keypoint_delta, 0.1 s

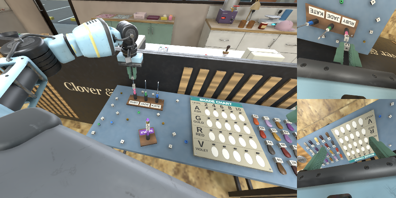R 383 207 115, 1 100 0, -92 0 38, 110. L -85 349 488, 0 100 0, -99 0 16, 14. Base. Head 22 47. Camera 1387, 0 73 68, 100 0 0

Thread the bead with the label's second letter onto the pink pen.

R500500500 L500503500504500499496500501 B500500500
